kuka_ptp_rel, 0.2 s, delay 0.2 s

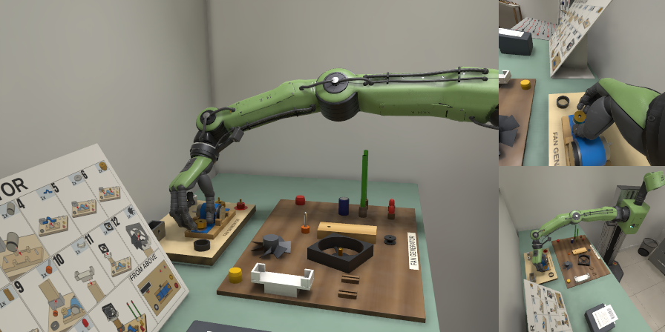R joints -49 97 30 62 124, 341 -732 57, 11 30 -95, 94 -35 0, 31, tips 15 23 124, 23 69 125, 6 69 125, -10 41 61. Torso joints 608. Base. Camera 1083 -177 428, -83 -48 -27, -49 87 -3

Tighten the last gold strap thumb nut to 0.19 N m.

PTP_REL {A1 -0.52, A2 0.87, A3 0.08, A4 2.20, A5 -14.85}
GRIP(31.6)
